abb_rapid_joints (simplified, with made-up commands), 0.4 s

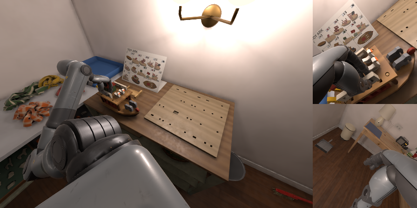R joints 82 120 -67 119 -101 95 -94, 422 -437 340, 0 0 -100, 36 -93 0, 96, tips 17 -13 122, 29 106 123, 6 107 125, -18 107 121. L joints -40 30 71 126 71 -88 -13, 184 632 200, 0 -1 -100, -94 -33 1, 7, tips 16 -34 123, 24 -57 125, 6 -57 125, -13 -42 57. Torso joints 658. Base. Head 52 46. Camera 100 63 614, 43 55 -72, 78 -62 0
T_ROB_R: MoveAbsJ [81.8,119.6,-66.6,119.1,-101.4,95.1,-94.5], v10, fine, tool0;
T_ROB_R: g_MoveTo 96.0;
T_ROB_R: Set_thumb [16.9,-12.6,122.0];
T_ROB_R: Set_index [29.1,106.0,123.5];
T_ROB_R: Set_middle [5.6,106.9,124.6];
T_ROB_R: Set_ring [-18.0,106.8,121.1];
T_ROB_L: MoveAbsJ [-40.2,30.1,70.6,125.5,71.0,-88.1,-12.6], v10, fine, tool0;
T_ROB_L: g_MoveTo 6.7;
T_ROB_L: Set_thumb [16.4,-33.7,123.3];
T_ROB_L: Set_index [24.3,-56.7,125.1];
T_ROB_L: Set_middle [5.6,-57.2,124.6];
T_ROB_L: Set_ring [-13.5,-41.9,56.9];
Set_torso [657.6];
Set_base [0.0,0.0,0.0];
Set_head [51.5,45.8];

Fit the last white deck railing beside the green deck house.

T_ROB_R: Set_thumb [16.8,-12.6,122.0];
T_ROB_L: MoveAbsJ [-40.1,29.4,70.0,125.8,70.1,-87.4,-12.6], v20, fine, tool0;
T_ROB_L: g_MoveTo 0.0;
T_ROB_L: Set_thumb [18.6,-51.6,117.0];
T_ROB_L: Set_index [23.4,-46.5,121.2];
T_ROB_L: Set_middle [5.6,-50.0,120.8];
T_ROB_L: Set_ring [-13.2,-41.2,57.4];
Set_base [0.0,0.1,0.0];
